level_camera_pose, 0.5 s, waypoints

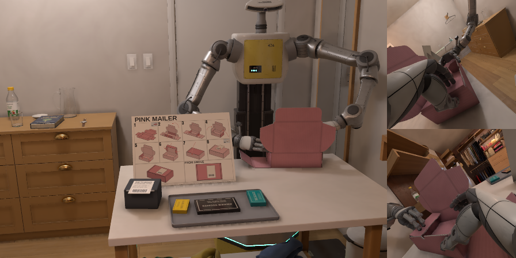R 355 558 1822, 97 23 -9, -3 -24 -97, 86, tips 10 -5 133, 25 97 135, 7 98 135, -6 101 130. L 555 561 1819, -35 94 0, 94 35 0, 37, tips 14 -25 133, 26 -76 135, 6 -79 135, -11 -44 68. Base. Camera 633, -1 25 97, 100 2 0
R589640706597523491497476403086t500500500i500500500m500500500r500500500 L639640705465594500594535500037t500500500i500500500m500500500r500500500 B500500500

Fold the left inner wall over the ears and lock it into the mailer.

R589641706597523491496479402085t500502501i500499500m499500500r495492501 L639642705475597500597525501018t500495499i500504500m500505500r500500499
